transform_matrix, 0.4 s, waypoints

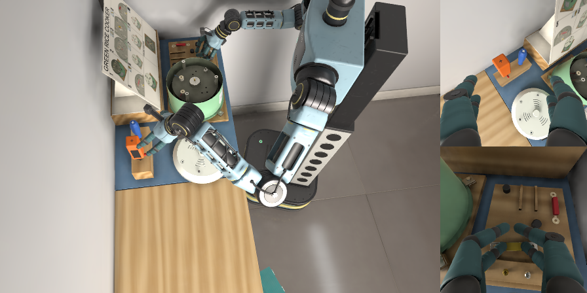R 506 -209 821, 59 27 -76, 42 -91 1, 5, tips 19 -13 128, 19 8 126, -19 20 130, -19 -19 130. L 508 348 1079, 55 -16 -82, -28 -96 0, 112, tips 19 66 131, 19 -66 131, -19 -66 131, -19 66 131. Base. Camera 237 772 1971, 7 -42 -90, -98 -20 2
right matrix: 0.693 0.418 0.587 0.506 0.323 -0.908 0.266 -0.209 0.644 0.005 -0.765 0.821; gripper: 0.005; thumb: 0.019 -0.013 0.128; index: 0.019 0.008 0.126; middle: -0.019 0.020 0.130; ring: -0.019 -0.019 0.130
left matrix: 0.790 -0.275 0.548 0.508 -0.225 -0.961 -0.159 0.348 0.571 0.002 -0.821 1.079; gripper: 0.112; thumb: 0.019 0.066 0.131; index: 0.019 -0.066 0.131; middle: -0.019 -0.066 0.131; ring: -0.019 0.066 0.131
base: 0.000 0.000 0.000

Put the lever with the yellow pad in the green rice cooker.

right matrix: 0.757 0.128 0.641 0.496 0.099 -0.992 0.081 -0.149 0.646 0.002 -0.763 0.969; middle: -0.019 0.006 0.125; ring: -0.019 -0.006 0.125
left matrix: 0.789 -0.275 0.549 0.508 -0.225 -0.961 -0.158 0.349 0.572 0.001 -0.821 1.079
